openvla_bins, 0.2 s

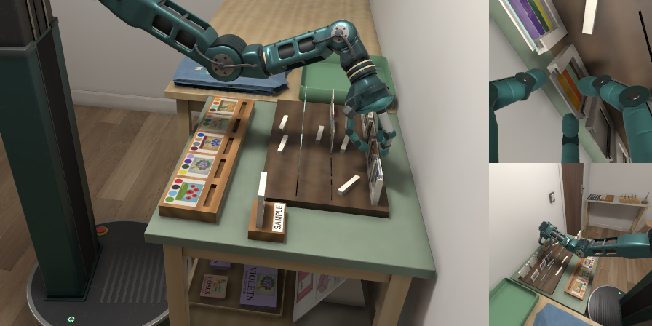R 288 -43 1070, 22 86 47, -38 -36 85, 44, tips 0 -37 153, 15 9 153, -32 18 152. Base. Camera 649, 3 -83 -56

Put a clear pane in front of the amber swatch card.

125 113 118 128 128 128 77 128 128 128 128 128 128 128 128 128 128 128 128
